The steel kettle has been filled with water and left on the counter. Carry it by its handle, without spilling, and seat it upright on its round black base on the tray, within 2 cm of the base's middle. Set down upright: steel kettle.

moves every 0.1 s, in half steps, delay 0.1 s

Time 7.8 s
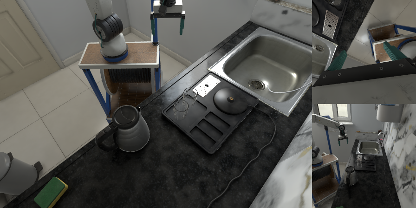C555 R509610425500600500400500503110

hold
R493502492499500497500
R482504479496498495491
R466508462493496492500
R454512446493494487493
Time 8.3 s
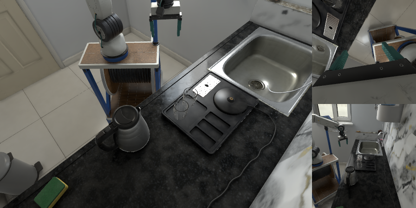C555 R506610422503600498400503501101

R443516436491492484500
R435518430487490482492
R432518428487490482500
R431516425487492482492
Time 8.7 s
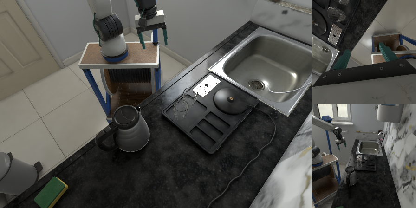C555 R493614407516598492401515494086

R430516427484492483500
R430516427484494483493
R429516429483494484500
R427518428482494486492
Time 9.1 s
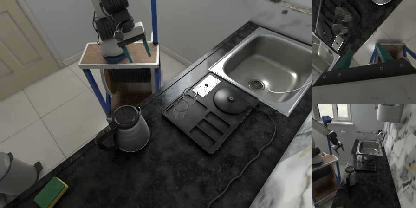C555 R478618391530594483405528487071

R425518431481496485500
R424518430480498487492
R424518430481498490500
R425520431481498490495
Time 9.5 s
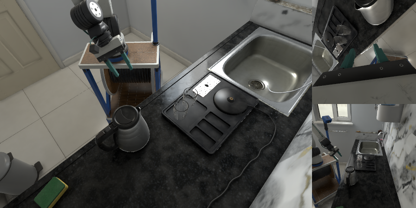C555 R461621375541587472409536479055

R425522433479498489500
R425522431479498489500
R428524430477498488500
R432528428475498487500
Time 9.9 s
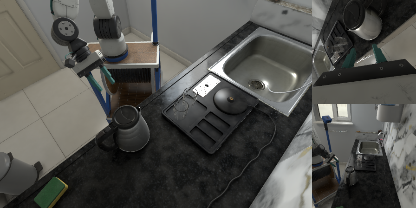C555 R445626360549577460413540471050

R436532423473500488500
R445532419471500487500
R458534417469500486500
R472536413469500486500
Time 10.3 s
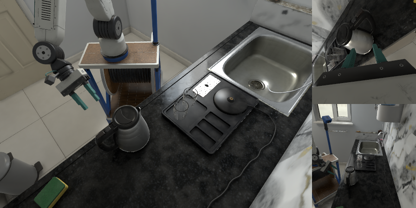C555 R432633343557562446418542462050

R490534416469500486500
R505532421471500487500
R515528438478500491500
R518520457484498492500
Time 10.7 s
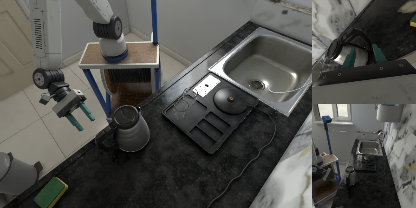C555 R430641325563543435422541452050

R515510476
R509504491496500498500
hold
hold
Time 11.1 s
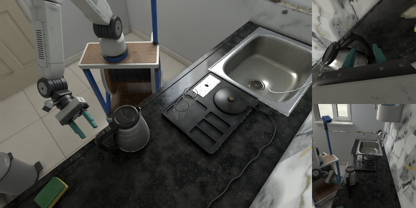C555 R433643321564538433424540450050

hold
R500500500
R504502497
R514506487
R528514476500502500500
R539522464
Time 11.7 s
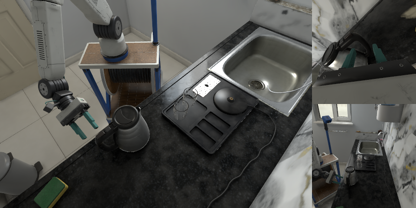C555 R434643320564537433424541450050

R548526455
R545526454
R539522460
R530518468
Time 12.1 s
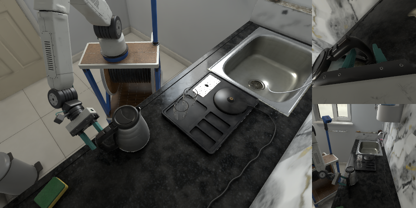C555 R444649311564538433423541450050

R521514477
R511506488
hold
hold
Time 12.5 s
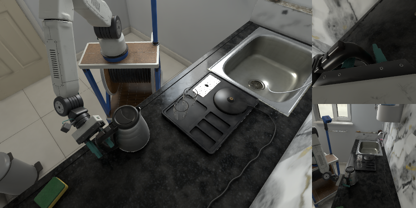C555 R449652305564538433423541450050

R500500500500502500460
R500500500500502500460
R500500500500500500460
R500500500500500500460
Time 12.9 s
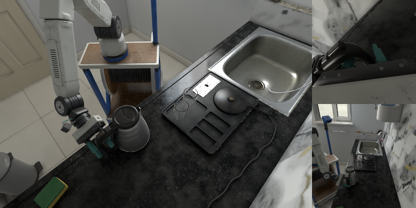C555 R449652305563538432423541451040

R500500500501500498500
hold
R500496500
R500488500
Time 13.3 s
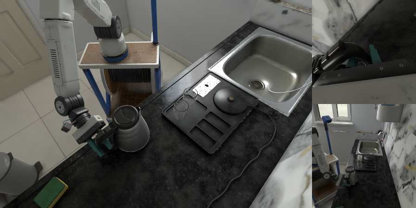C555 R449652305563538432423540451033

R500478500503500495500
R499464502506502492500
R499456502
R499454502506502492500
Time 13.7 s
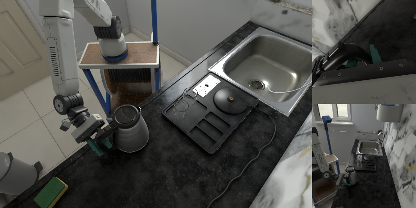C555 R449648305563537432423540451035

R499464502510502489500
R501478503
R501490503
hold
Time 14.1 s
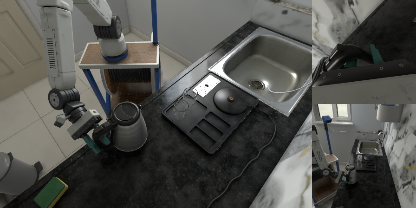C555 R448642305563538432423543453038

R501494503506500492500
R501496503507500490500
R499496502
R499496502508500493500
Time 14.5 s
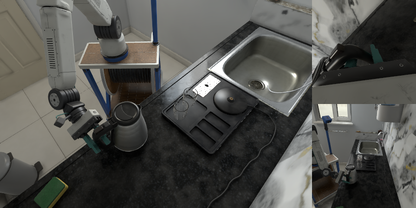C555 R449642305563537432423544453038

hold
R501494503506500492500
hold
R501492503
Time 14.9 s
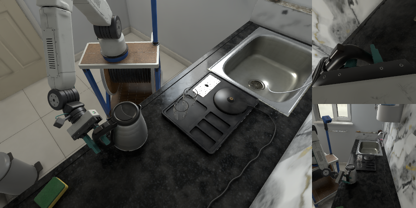C555 R449641305563538432424545453038

R505480503506500492500
R513464505507498490500
R523448508508496489500
R536436510508494489500
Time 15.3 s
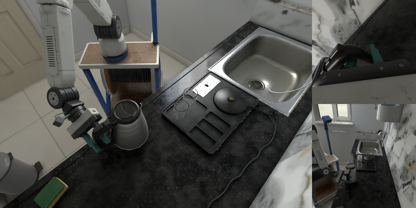C555 R450638305564537433425546453038

R556428514509490487500
R573430516508488489500
R589444520507486490500
R598458525506484489500
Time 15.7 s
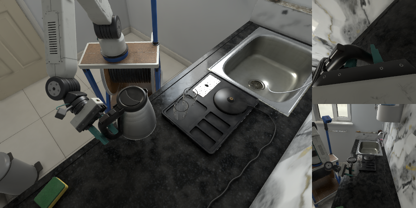C555 R462624308571536439430551449038

R604474526506482492500
R606484527506482494500
R607492529506484494500
R604496530508484493500
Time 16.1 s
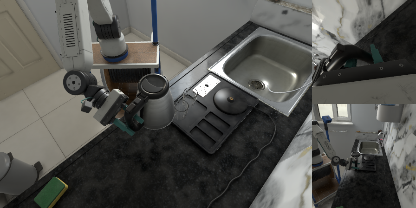C555 R485619313578535448438552441038

R604496530507482495500
R604496530507482495500
R606494531507484495500
R606496531507484495500
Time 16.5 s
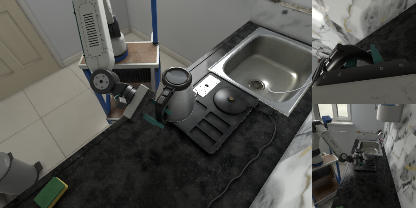C555 R508619319584534459446552433038

R604496530507482495500
R604496530507482495500
R603496532509484496500
R604494535508484497500
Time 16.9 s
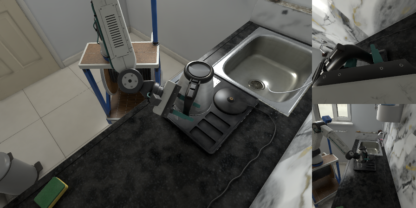C555 R532619326589534470456552427038

R602494534508484497500
R602496534509484496500
R602498534509484496500
R602500534506484497500
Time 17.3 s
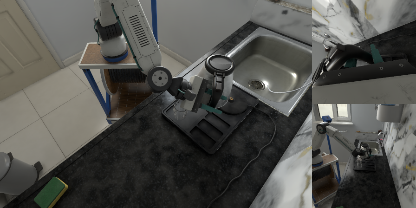C555 R555619333592533480465552422039

R599508534508484497500
R596518533508484497500
R586532530508486497500
R572546527508488497500
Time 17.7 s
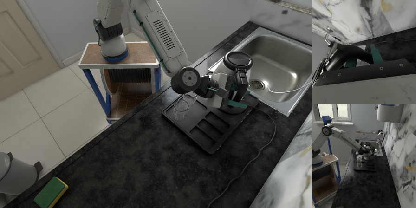C555 R578622340594533492475552418039

R552554521509490500500
R532552512509494500500
R515540506
R504528505
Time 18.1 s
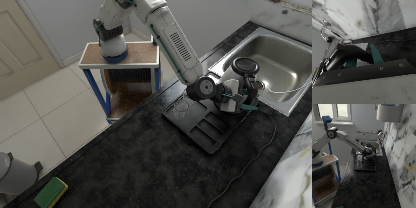C555 R590634345594533498480551416039

R500510504
R499498502511498501500
R497494501512498504500
hold
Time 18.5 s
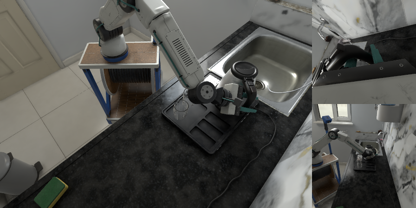C555 R592638345594533499481552416039

hold
hold
R497494501511500501500
R496494503
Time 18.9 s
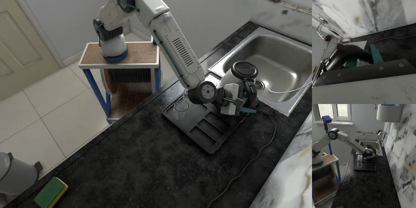C555 R591638345594534499481552417039

hold
R498494504
hold
hold
